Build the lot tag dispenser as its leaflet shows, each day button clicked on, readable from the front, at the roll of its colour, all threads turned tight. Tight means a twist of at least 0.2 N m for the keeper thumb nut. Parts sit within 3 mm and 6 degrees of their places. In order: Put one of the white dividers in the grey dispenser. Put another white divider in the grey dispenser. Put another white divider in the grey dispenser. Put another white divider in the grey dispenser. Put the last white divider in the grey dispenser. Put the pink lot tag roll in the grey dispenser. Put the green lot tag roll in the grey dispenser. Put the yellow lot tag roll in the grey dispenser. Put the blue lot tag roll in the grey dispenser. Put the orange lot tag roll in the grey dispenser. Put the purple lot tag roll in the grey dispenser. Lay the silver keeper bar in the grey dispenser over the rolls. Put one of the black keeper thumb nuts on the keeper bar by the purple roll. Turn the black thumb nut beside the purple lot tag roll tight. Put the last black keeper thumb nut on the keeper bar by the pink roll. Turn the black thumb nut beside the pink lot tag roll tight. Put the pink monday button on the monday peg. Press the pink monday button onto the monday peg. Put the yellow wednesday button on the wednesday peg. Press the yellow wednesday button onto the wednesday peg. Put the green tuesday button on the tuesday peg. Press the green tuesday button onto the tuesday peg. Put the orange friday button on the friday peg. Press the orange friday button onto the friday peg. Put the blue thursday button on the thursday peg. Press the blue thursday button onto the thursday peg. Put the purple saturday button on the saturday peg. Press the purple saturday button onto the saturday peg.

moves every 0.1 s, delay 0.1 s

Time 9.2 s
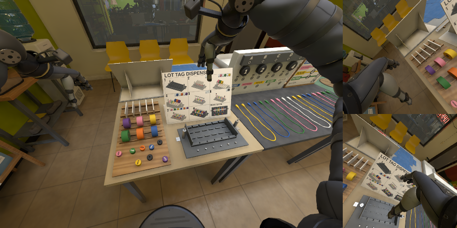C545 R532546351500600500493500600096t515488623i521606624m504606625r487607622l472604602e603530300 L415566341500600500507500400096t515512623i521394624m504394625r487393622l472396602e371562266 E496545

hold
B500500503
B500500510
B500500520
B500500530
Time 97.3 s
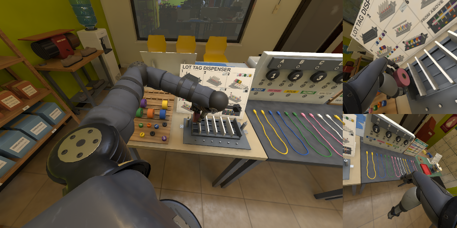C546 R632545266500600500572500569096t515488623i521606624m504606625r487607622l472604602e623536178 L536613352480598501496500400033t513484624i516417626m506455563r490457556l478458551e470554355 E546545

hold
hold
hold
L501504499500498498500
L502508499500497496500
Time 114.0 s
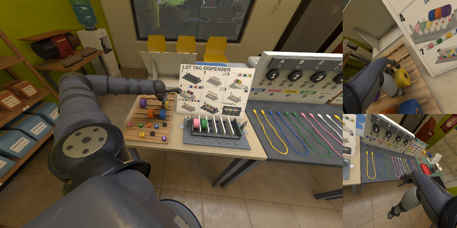C546 R632545266500600500572500569096t515488623i521606624m504606625r487607622l472604602e623536178 L491626393500600500496500400031t510485625i522418626m506460562r490462559l479462554e417556339 E546545

L500485500t505479496i496519497m500497503r500498501l500498500
L501471499t501480496i500521497m500499498r500500497l501500497
L502459498t499481496m500500497r500500497l501500498
L505453495t499481496m500500497r500500497l500500498
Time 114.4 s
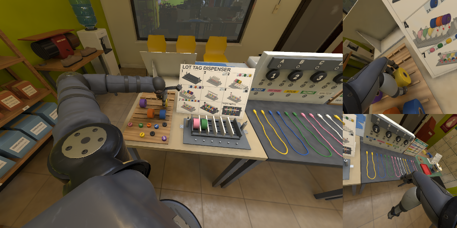C546 R632545266500600500572500569096t515488623i521606624m504606625r487607622l472604602e623536178 L491620393500600500496500400032t514484625i516417625m506457568r490460561l479460555e415556338 E546545

L515457486t499480496r500499497l500500498
L526466477
Re500501500 L535480470i502520498m500499498l500499498e522494515
L539492466r499499498
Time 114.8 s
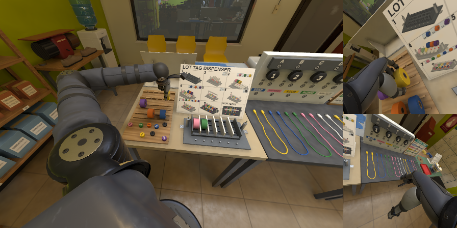C546 R632545266500600500572500569096t515488623i521606624m504606625r487607622l472604602e623536178 L497602388500600500496500400032t510484624i516417625m506457565r490459558l479460553e418554339 E546545

L541497466
L542500467t502481497m500499499l500499499
L544500469r500498499
L545501471e547495518
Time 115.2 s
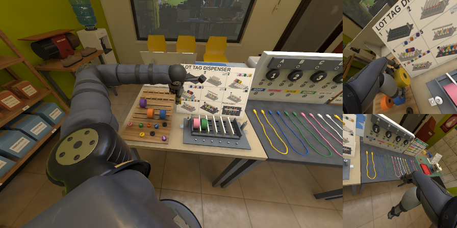C546 R632545266500600500572500569096t515488623i521606624m504606625r487607622l472604602e623536178 L514599373500600500496500400032t508483624i518417626m506455563r490459556l478459552e431552347 E546545

L546500473499500499500e552493514
L547500474e554494511
L548500475e555497508
L548500477e556499504
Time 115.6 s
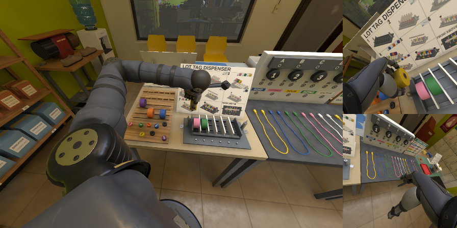C546 R632545266500600500572500569096t515488623i521606624m504606625r487607622l472604602e623535178 L533599361501600500496500400033t508483624i518417626m506455563r490457556l478459551e453549354 E546545

L545507478e554503500
L540515481t502481497e548505497
L528523487500500499500e532510497
L516527492e518513498
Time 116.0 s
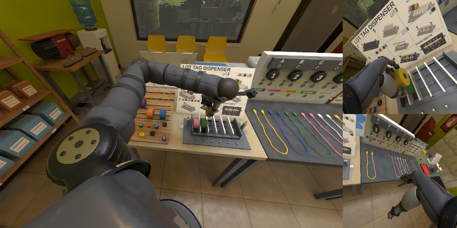C546 R632545266500600500572500569096t515488623i521606624m504606625r487607622l472604602e623536178 L553603352500600499496499400033t507483624i518417626m506455563r490457556l478459551e475550354 E546545

L506523497e509511499
L501517499e504507499
L500509500
hold
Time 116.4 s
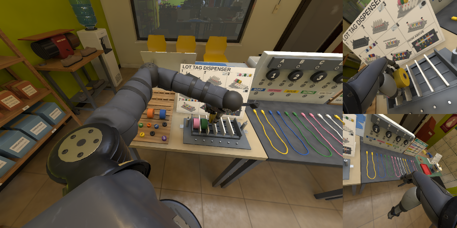C546 R632545266500600500572500569096t515488623i521606624m504606625r487607622l472604602e623536178 L557612350501600499496499400032t506483624i518418626m506455563r490457556l478459551e481555353 E546545

hold
hold
hold
L500504500501497502500
L501509500501494503500
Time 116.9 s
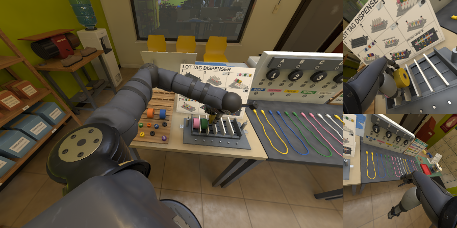C546 R632545266500600500572500569096t515488623i521606624m504606625r487607622l472604602e623536178 L557613350501600499496499400032t506483624i518418626m506455563r490457556l478459551e480555354 E546545

L501513500
L501514500
L500514500
L499513500
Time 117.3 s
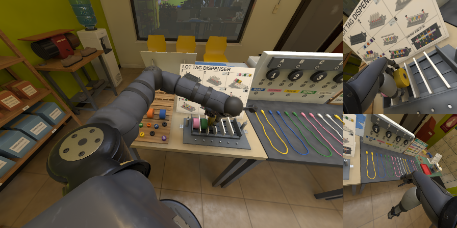C546 R632545266500600500572500569096t515488623i521606624m504606625r487607622l472604602e623536178 L557618350499600500501500400032t506483624i518418626m506455563r490457556l478459551e483558353 E546545

L499512500
L500511500
L501509500
L500506500
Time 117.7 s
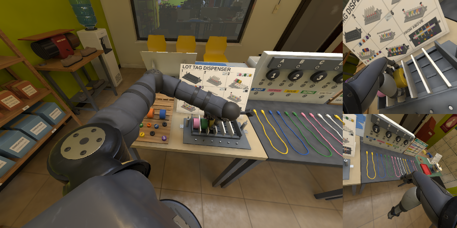C546 R632545266500600500572500569096t515488623i521606624m504606625r487607622l472604602e623536178 L557624350499600500501500400032t506483624i518418626m506455563r490457556l478459551e484560353 E546545

L499503500
hold
L500500500
hold
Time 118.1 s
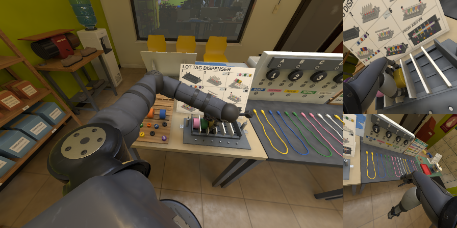C546 R632545266500600500572500569096t515488623i521606624m504606625r487607622l472604602e623536178 L558625350499600500501500400032t506483624i518418626m506455563r490457556l478459551e484561353 E546545

Lt499508500i500495500m499503499r500502501l501501502
Lt497515499i499492500
Lt497515499i499492500m498503499
Lt498512498i499492499m499503500r500502501l501501501
Lt499504500i500497500
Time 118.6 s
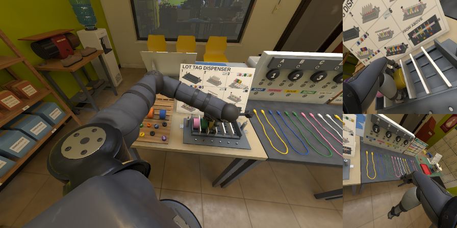C546 R632545266500600500572500569096t515488623i521606624m504606625r487607622l472604602e623536178 L558625350499600500501500400048t503497623i518410626m505458562r490459557l479460553e484561353 E546545

Lt500499500i501500500m500502502r500502501l501501501
Lt501497501m501501503r500502501l501501501
Li500502500m502500504l501501501
Lm502499504
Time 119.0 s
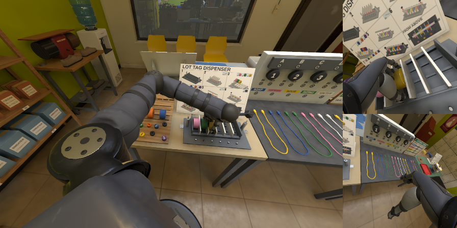C546 R632545266500600500572500569096t515488623i521606624m504606625r487607622l472604602e623536178 L558625350499600500501500400048t503497623i518409626m505460564r490462559l479461554e484561353 E546545

L500501500t500499500
Lm500499500
Lm498499498
Lm498500496
L500499500m497500495
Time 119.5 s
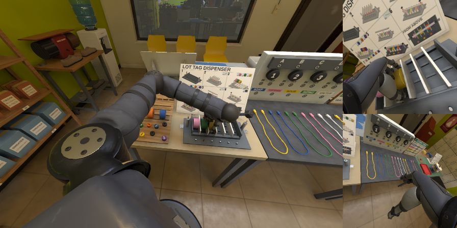C546 R632545266500600500572500569096t515488623i521606624m504606625r487607622l472604602e623536178 L558625350499600500501500400047t504496623i518410626m506459565r491462559l479462554e484561353 E546545

L500488499m498501495
L499474500m499502498e496485502
L493462502t501499500i502500500m501501502e491478503
L485457505t502499500m502500503
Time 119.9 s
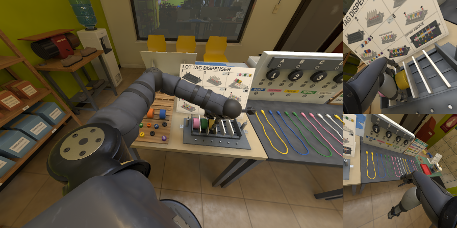C546 R632545266500600500572500569096t515488623i521606624m504606625r487607622l472604602e623536178 L557618350499600500501500400046t504496623i518410626m504460561r490462559l479462554e483559353 E546545

L472464508t502499500i502500500
L460476512500501500500i502500500
L453488514m500500501
L451496515500501500500
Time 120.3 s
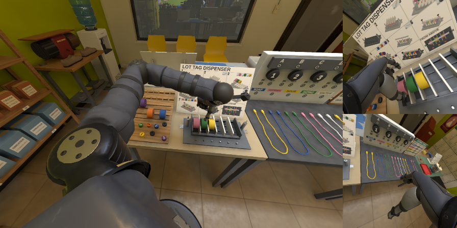C546 R632545266500600500572500569096t515488623i521606624m504606625r487607622l472604602e623536178 L544605354499600501500501400045t506495623i521410626m505460563r490462559l479462554e471552355 E546545

L451500515500501500500e444498494
Re500499500 L451500514
L450500514499501500500
L450500515
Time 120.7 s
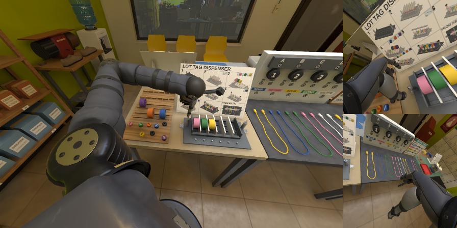C546 R632545266500600500572500569096t515488623i521606624m504606625r487607622l472604602e623536178 L523604360500600501499501400045t506495623i521410626m505460564r490462559l479462554e446551352 E546545

L450501515500501500500
L451500515500502500500
L451503514
L453508513500501500500
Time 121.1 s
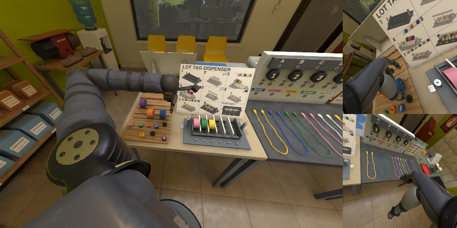C546 R632545266500600500572500569096t515488623i521606624m504606625r487607622l472604602e623536178 L502605367500600500497500400045t506495623i521410626m505460564r490462559l479462554e422553342 E546545

L465522510
L478534507
L491537504
L498533501
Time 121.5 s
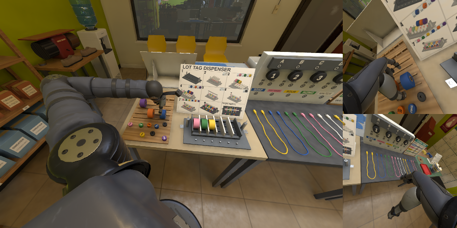C546 R632545266500600500572500569096t515488623i521606624m504606625r487607622l472604602e623536178 L488616371500600500496500400045t506495623i521410626m505460564r490462559l479462554e408555332 E546545

L500525499
L500517500
L500509500
hold
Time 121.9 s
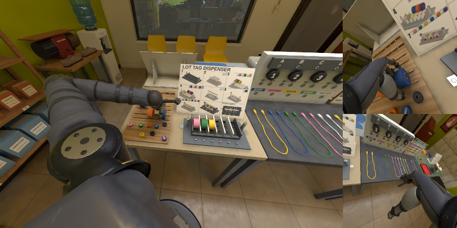C546 R632545266500600500572500569096t515488623i521606624m504606625r487607622l472604602e623536178 L488625371500600500496500400045t506495623i521410626m505460564r490462559l479462554e409556333 E546545

hold
hold
Lm501500500
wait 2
Lt503484500i500512500m500501501
Lt503483500m499500500
Li500512500m498499499
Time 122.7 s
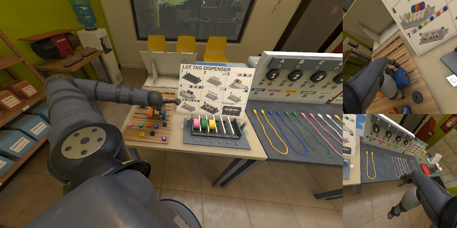C546 R632545266500600500572500569096t515488623i521606624m504606625r487607622l472604602e623536178 L488625371500600500496500400035t507488624i521416626m506460564r490462559l479462554e410556333 E546545

Lt502490500i500511499
Lt503485499i500512499
hold
Lm501500500
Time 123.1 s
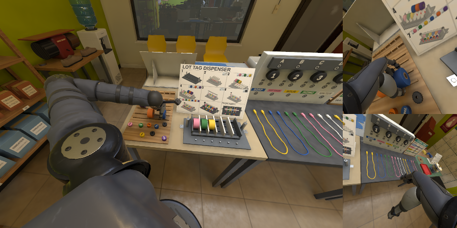C546 R632545266500600500572500569096t515488623i521606624m504606625r487607622l472604602e623536178 L488625371500600500496500400031t508484624i522417626m504459563r490462559l479462554e410556333 E546545

Lm502501501
Lm503502502
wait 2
L500499500t507493499i493505499m499496509r500498506l499499505
L500496500t508486498i494512499m499495506r500497504l500499503
L500485500t507480496i496519497m499496502r500498501l500499500
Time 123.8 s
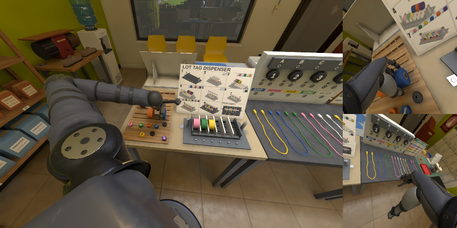C546 R632545266500600500572500569096t515488623i521606624m504606625r487607622l472604602e623536178 L488625371500600500496500400031t509484624i521417626m507460566r490462560l479462555e410556333 E546545

L500471500t501480497i500521498m500500497r500500497
L503458499t499481497m500500497r500500497
L508452498t498481497i502521498m500500497r500500497l501499498
L522457494t499481496m500500497r500500497l501499498
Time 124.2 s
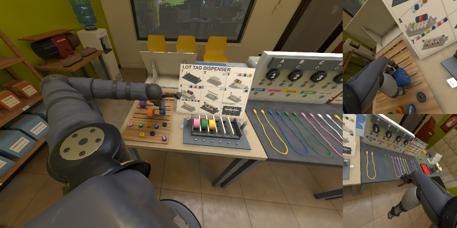C546 R632545266500600500572500569096t515488623i521606624m504606625r487607622l472604602e623536178 L489614371500600500496500400032t512484624i516416625m506457567r491460561l479461555e408555331 E546545

L536467490
L547481488m500499498r499499498l500500498
Re500500501 L552493487e551491533
L553499486
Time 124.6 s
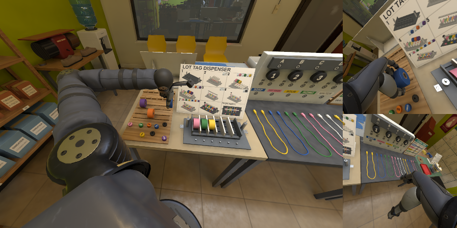C546 R632545266500600500572500569096t515488623i521606624m504606625r487607622l472604602e623536178 L502600367500600500496500400032t507483624i517417626m506457564r491460558l479460553e420554341 E546545

L552499486t502481497m500499499r500499499l500499499
L552500484
L553500485
L553500486i501520498r500498499l500499499e560494510
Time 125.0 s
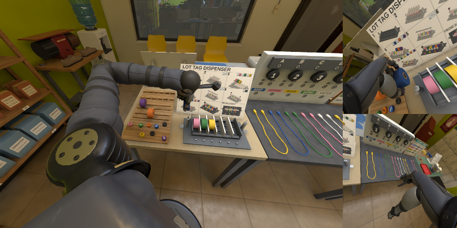C546 R632545266500600500572500569096t515488623i521606624m504606625r487607622l472604602e623536178 L525599361500600500496500400032t506483624i517417626m506455563r490459557l479459552e444550352 E546545

L553500485
L552499485
L552501485
L550507486
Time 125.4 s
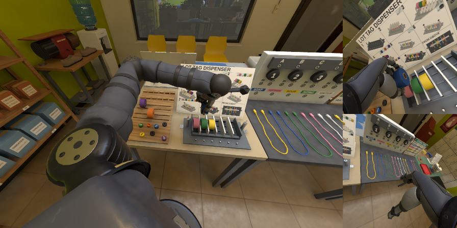C546 R632545266500600500572500569096t515488623i521606624m504606625r487607622l472604602e623536178 L547599355500600500496500400032t506483624i518417626m506455563r490457556l478458551e469549355 E546545

L545514488t502482497e545505492
L531522491e531507493
L518527495
L507525498
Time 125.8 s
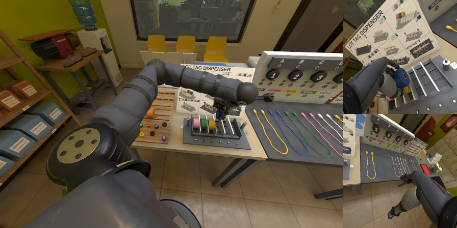C546 R632545266500600500572500569096t515488623i521606624m504606625r487607622l472604602e623536178 L566605349500600500496500400032t504483623i518417626m506455563r490457556l478458551e489551352 E546545

L501518500500500499500
L499509500
hold
hold
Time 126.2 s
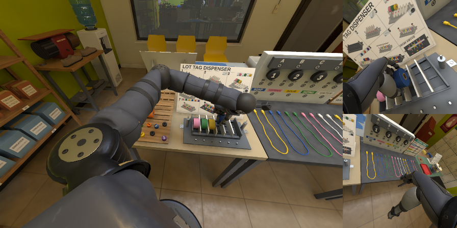C546 R632545266500600500572500569096t515488623i521606624m504606625r487607622l472604602e623535178 L568613349500600500496500400032t503483623i518417626m506455563r490457556l478458551e491555351 E546545

Lt505482497
hold
hold
L501503500500496501500
L501508500500493502500
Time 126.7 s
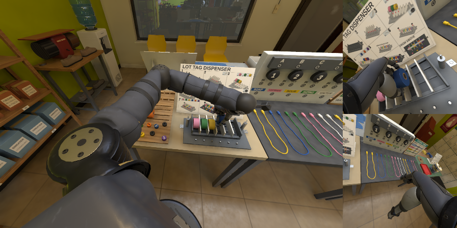C546 R632545266500600500572500569096t515488623i521606624m504606625r487607622l472604602e623535178 L568613349500600500497500400032t504483623i518417626m506455563r490457556l478458551e491555351 E546545

L501512500
L501514500
L499514500
L499514500
